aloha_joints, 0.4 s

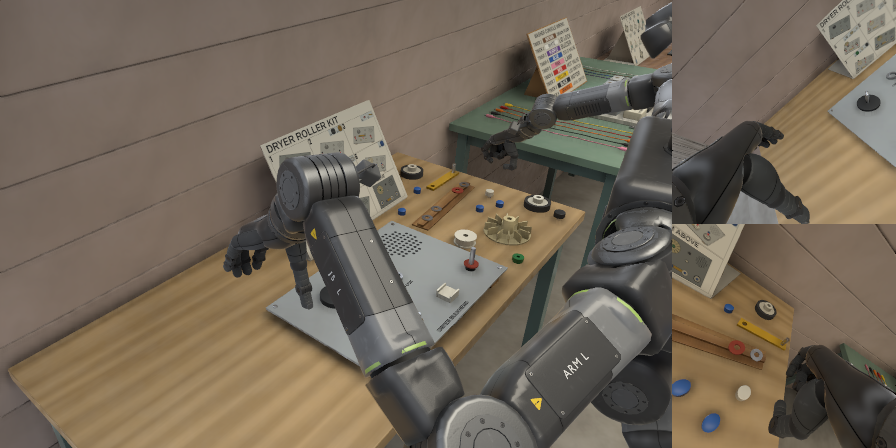R joints 25 95 -49 89 76 -32 29, 394 -616 82, 0 0 -100, 93 -36 0, 22, tips 16 21 107, 17 73 107, 6 43 74, -10 40 66, -21 39 60. L joints 59 73 -29 108 81 -86 14, 437 378 305, 0 0 -100, -97 25 0, 96, tips 15 12 123, 21 -106 124, 4 -106 125, -13 -107 122, -28 -104 102. Torso joints 359. Base. Camera 50 855 774, 44 -73 -52, -86 -52 -1
[1.034, 1.270, -0.510, 1.893, 1.416, -1.505, 0.251, 1.00, 0.015, 0.012, 0.123, 0.021, -0.106, 0.124, 0.004, -0.106, 0.125, -0.013, -0.107, 0.122, -0.028, -0.104, 0.102, 0.432, 1.655, -0.847, 1.558, 1.331, -0.553, 0.513, 0.23, 0.016, 0.021, 0.107, 0.017, 0.073, 0.107, 0.006, 0.043, 0.074, -0.010, 0.040, 0.066, -0.021, 0.039, 0.060, 0.359, 0.000, 0.000, 0.000]

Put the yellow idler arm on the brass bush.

[1.017, 1.292, -0.502, 1.888, 1.433, -1.485, 0.235, 1.00, 0.015, 0.012, 0.123, 0.021, -0.106, 0.124, 0.004, -0.106, 0.125, -0.013, -0.107, 0.122, -0.028, -0.104, 0.102, 0.432, 1.672, -0.849, 1.586, 1.310, -0.554, 0.545, 0.23, 0.016, 0.021, 0.107, 0.016, 0.073, 0.108, 0.006, 0.043, 0.074, -0.011, 0.040, 0.066, -0.021, 0.039, 0.060, 0.359, 0.039, -0.065, 0.172]
